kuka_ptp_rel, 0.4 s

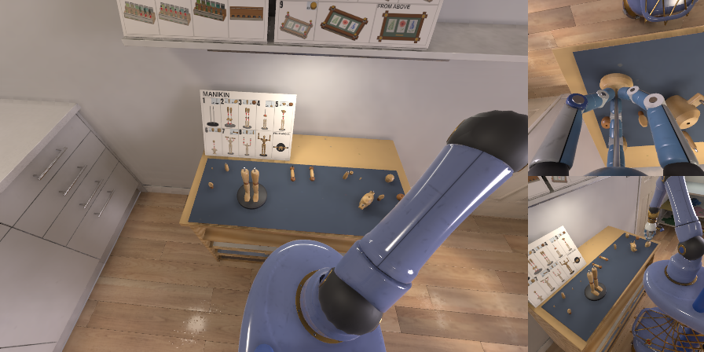R joints 37 41 -13 104 15 36 -112, 374 -343 73, 0 0 -100, 61 79 0, 6, tips 0 -11 147, 11 6 147, -9 5 147. Torso joints 577. Base. Camera 12 157 790, 57 5 -82, 9 -100 0

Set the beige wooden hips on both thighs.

PTP_REL {A1 -0.16, A2 -0.32, A3 -0.07, A4 0.15, A5 -0.09, A6 0.16, A7 0.15}
GRIP(0.0)
SET_thumb({thumb_x 0.0, thumb_y 4.7, thumb_z -2.3})
SET_index({index_x -6.2, index_y -3.9, index_z -3.6})
SET_middle({middle_x 7.0, middle_y -3.8, middle_z -4.2})
